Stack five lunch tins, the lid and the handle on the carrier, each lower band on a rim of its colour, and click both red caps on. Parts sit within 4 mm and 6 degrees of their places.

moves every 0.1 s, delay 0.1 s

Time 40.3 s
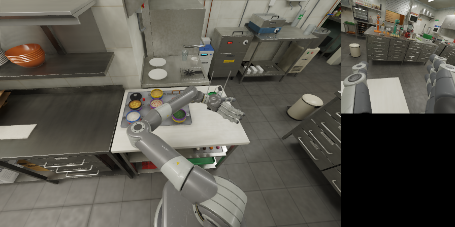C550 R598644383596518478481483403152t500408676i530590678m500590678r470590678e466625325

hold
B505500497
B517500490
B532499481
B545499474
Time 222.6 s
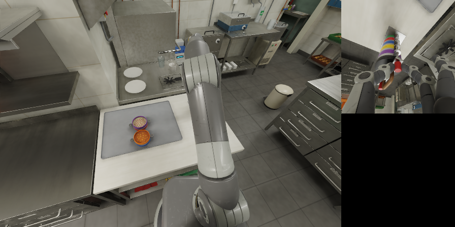C550 R546636446521594526431495573013t500480675i530594676m500517678r470594676e522553331

R502515502t500527487m500458476
R503519502
R503519502
R503517502
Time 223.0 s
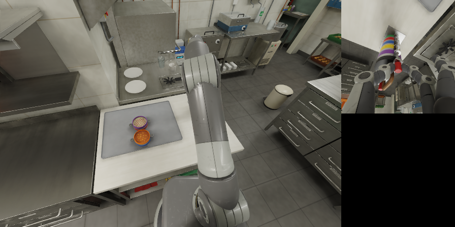C550 R546637447521594528431494572012t500481674i530594676m500517677r470594676e522553332

R502512502e496505503
R502507501
R501502501
R501497501
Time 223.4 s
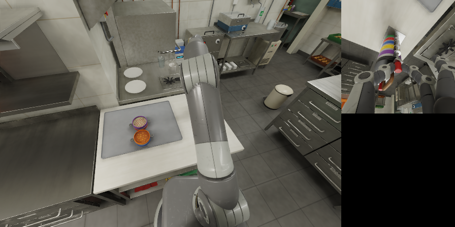C550 R546636446521594527431495572013t500481674i530594676m500517677r470594676e522553331

R502497500
R502497500
hold
hold
Rt500514494m500477490
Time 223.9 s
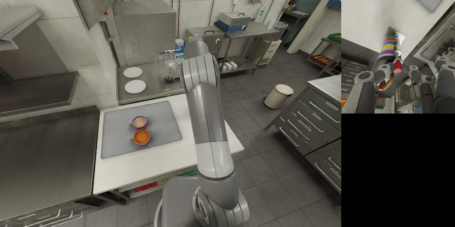C550 R546636445521594526431495573013t500481674i530594676m500517677r470594676e522553331

R502496500t500501500m500499500
Rt500498500m500501500
R502496500t500497500m500502500
R501491501t500496499m500502499
R500484500t500491500i500509496m500508499r500509496
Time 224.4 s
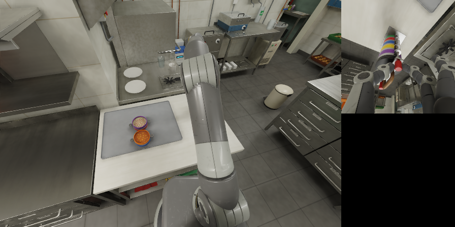C550 R546634446521594526431495573020t500478675i530594676m500521678r470594676e522553331

R500472498t500483501i500519490m500519499r500519490
R499462495t500476501i500520489m500524500r500523486
R499460486t500475501i500518488m500524500r500519486
R499466477t500483500i500513490r500511491
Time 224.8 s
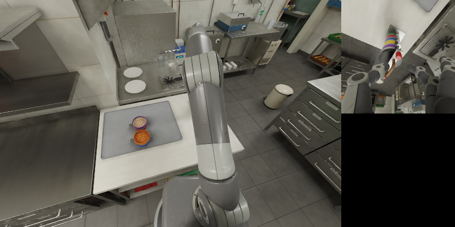C550 R546619443521594526431495573062t500457676i530614665m500542678r470616664e523548326

R499477472t500490500i500510492m500508500r500508493
R499488469r500505496
R498492462r500504497
R498490455i500501499
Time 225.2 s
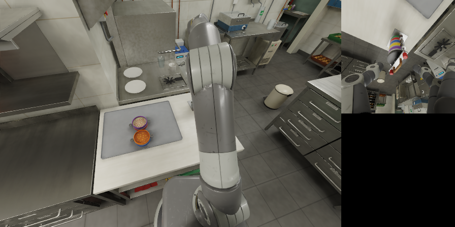C550 R546612428521594527431495572079t500448676i530624657m500550678r470624657e523537311

R498490457
R499492465
R499496478
R499498486i500502498
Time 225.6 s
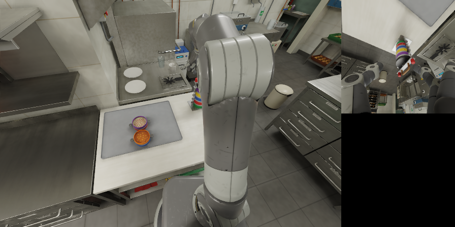C550 R545608413521594527431494572079t500448676i530623659m500550678r470625657e526529297

R500499493
R500499497
hold
hold
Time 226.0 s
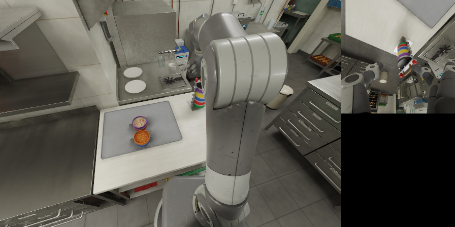C550 R545608411521594526431495573079t500448676i530623659m500550678r470625657e527528295

R504501505t500504500i500502498m500496500
R510502512t500512500m500488500
R519505523
R527506531501501500500t500512500m500488500
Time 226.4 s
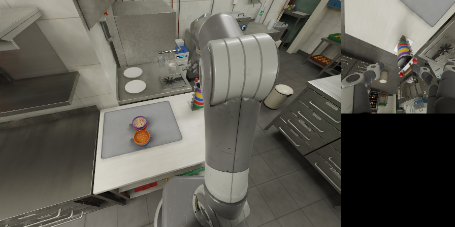C550 R549609416521594526431495573063t500455676i530622659m500542678r470625657e526530301

R532507537t500512500m500488500e500520537
R534508540t500503499m500495499r500499501
R535508542t500513497i500499500m500481495r500495504
R536508542t500505500i500503497m500497500r500500499
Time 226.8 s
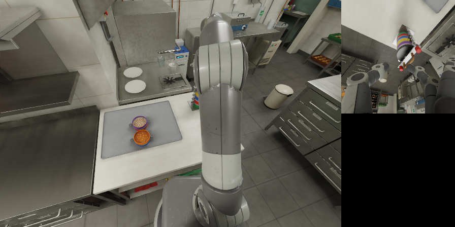C550 R564612434521594526432495573043t500464675i530621660m500531677r470624658e529541319

R536509541t500511498i500501499m500486497r500497502
R533511540502500499500t500500501i500506495m500505503r500503497
R525517535t500499501i500503497
R516522527i500505496
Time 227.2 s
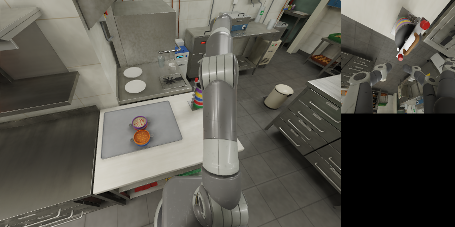C550 R578618451522594526432495574033t500470675i530621660m500526677r470623658e538557337

R508519517i500504496
R502512508r500501500
R500506503
hold
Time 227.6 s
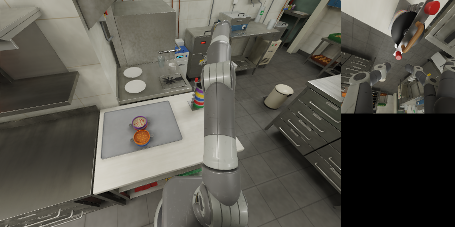C550 R580624456522594527432495573037t500469676i530622660m500529678r470626656e540563342

Ri500505496
hold
R499500500i500503497
hold
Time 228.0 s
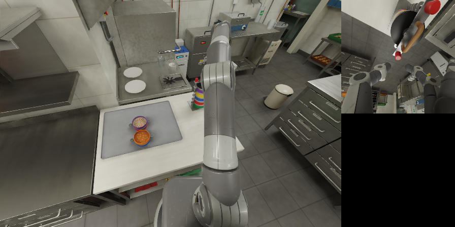C550 R580624456522594527432495573037t500469676i530625656m500529678r470625657e540563341

hold
hold
R500504500t500505500m500495500
R500510500
R500519500m500495500
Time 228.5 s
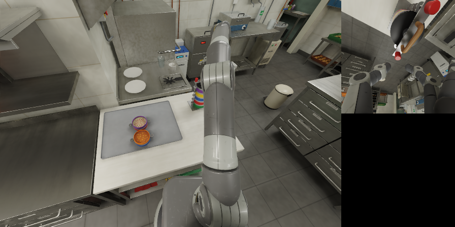C550 R580626456522594527432495573034t500470676i530625656m500527678r470625657e540563342

R500524500t500505500m500495500
R499520500t500505500m500495500
R499513500m500495500
R500506500t500505500m500495500
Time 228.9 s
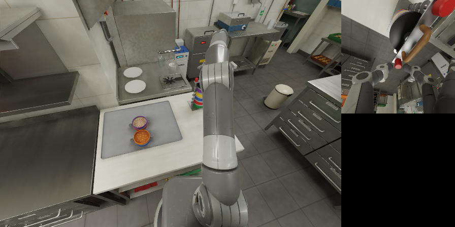C550 R580635456522594527432495573022t500476676i530625656m500521678r470625657e539564342

Rt500504500m500495500
R500500500t500501500m500500499
Rt500510496i500496503m500483493r500498502
Rt500520491i500493506m500468484r500495505
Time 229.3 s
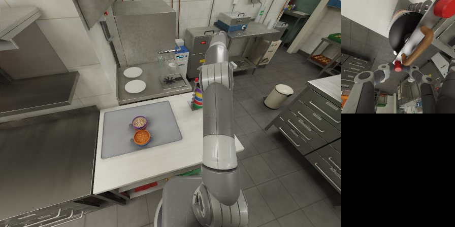C550 R580636456522594527432495573017t500479676i530624657m500519678r470625657e539564342

Rt500529486i500493506m500457475r500491508
Ri500492506r500491507
Ri500492506r500492506
Ri500492506r500492506
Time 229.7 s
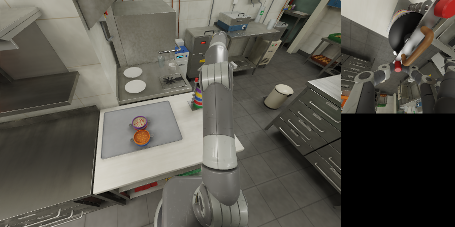C550 R580636456522594527432495573014t500480675i530615664m500517677r470615665e539564342

Ri500492505m500458476r500492505
Ri500492505r500492505
Ri500492505r500494504
Ri500492505r500493504
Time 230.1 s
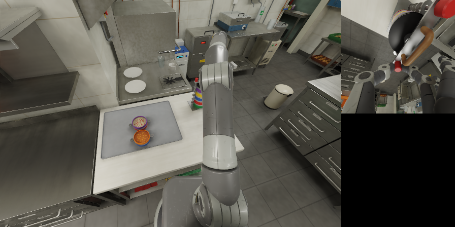C550 R580636456522594527432495573014t500480675i530606671m500517677r470606671e539564342

Ri500492505
Ri500493504r500497502
Rr500497501
hold
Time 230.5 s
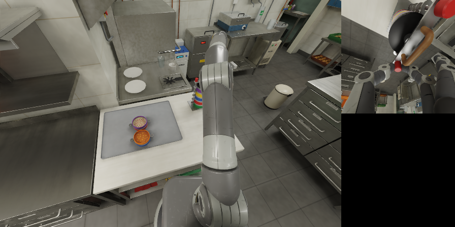C550 R580636456522594527432495573014t500480675i530597676m500517677r470599675e539564342

Ri500499500r500499500
Rr500497501
R501498500i500499500r500496502
Ri500498500
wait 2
R500497500
R500495500
hold
R501495499
hold
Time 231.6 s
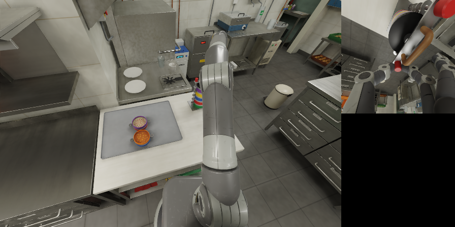C550 R580636456522594527432495573014t500480675i530594676m500517677r470595676e539564342

R501495500500500500500
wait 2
R500494499t500521490m500468483
Rt500507498m500488496
Rt500499500m500501500
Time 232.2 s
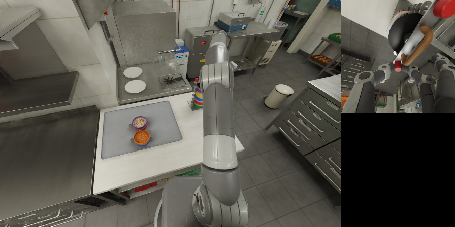C550 R580636456522594527432495573014t500480675i530594676m500517678r470595676e539564342

R501493499t500498500m500502500
R501489500t500497499m500503499
R500486499t500496499m500503499
R499475498t500488500i500514493m500512500r500514492
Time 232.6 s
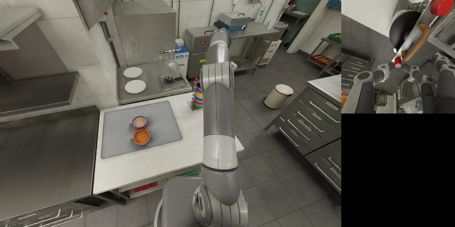C550 R580631456522594527432495573021t500477675i530594676m500520678r470595676e540564342

R498463495t500480501i500520489m500520501r500520488
R497461485t500474501m500526501r500521487
R495468476t500478500i500518488m500521500r500516489
R494479472t500486500r500511491
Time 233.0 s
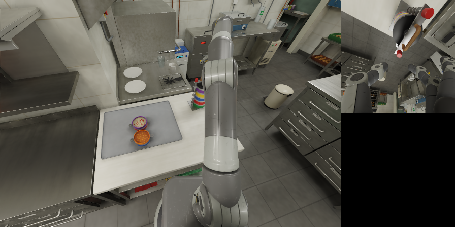C550 R579615450522594527432494573067t500454676i530615665m500544679r470617664e539555335

R493488469i500509493r500508494
R492492462i500504496e485467465
R491490456i500502498m500501500
R491490458i500503497
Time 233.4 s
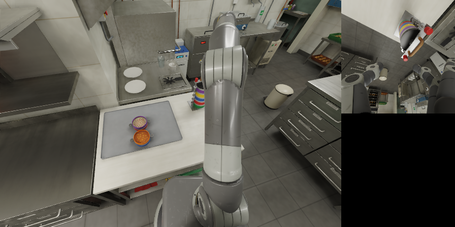C550 R575610433522594528432494573079t500448676i530621660m500550678r470624657e533540319

R493492466i500505496
R496496478
R497498488i500503497
R498499494
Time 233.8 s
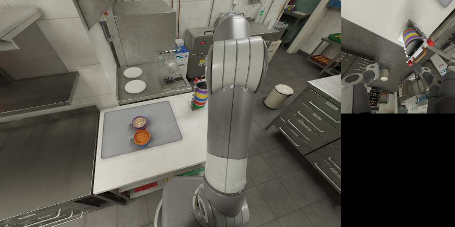C550 R573608423522594528432494573079t500448676i530625657m500550678r470624657e532534309

R499499497
hold
hold
hold
